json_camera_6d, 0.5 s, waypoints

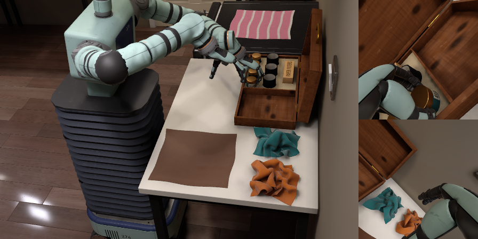R 153 -136 1412, 10 77 63, 97 8 -25, 81, tips 13 -10 103, 18 89 104, 3 90 105. L 297 -159 1809, 10 77 63, -97 -7 24, 36, tips 13 -14 105, 18 -62 105, 4 -62 106. Base. Camera 1087, -10 -77 -62
{"right": {"position": [0.153, -0.136, 1.412], "rotation": [0.241, -0.628, 0.740, 0.966, 0.078, -0.248], "gripper": 0.081, "thumb": [0.013, -0.010, 0.103], "index": [0.018, 0.089, 0.104], "middle": [0.003, 0.090, 0.105]}, "left": {"position": [0.297, -0.159, 1.809], "rotation": [-0.227, 0.630, -0.743, -0.968, -0.066, 0.240], "gripper": 0.036, "thumb": [0.013, -0.014, 0.105], "index": [0.018, -0.062, 0.105], "middle": [0.004, -0.062, 0.106]}, "base": [0.000, 0.000, 0.000]}

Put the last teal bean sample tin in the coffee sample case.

{"right": {"position": [0.153, -0.136, 1.412], "rotation": [0.241, -0.627, 0.741, 0.966, 0.078, -0.248], "gripper": 0.081, "thumb": [0.013, -0.010, 0.103], "index": [0.018, 0.089, 0.104], "middle": [0.003, 0.090, 0.105]}, "left": {"position": [0.297, -0.159, 1.809], "rotation": [-0.227, 0.630, -0.743, -0.968, -0.066, 0.241], "gripper": 0.050, "thumb": [0.013, -0.006, 0.105], "index": [0.018, -0.069, 0.105], "middle": [0.004, -0.070, 0.106]}, "base": [0.000, 0.000, 0.000]}
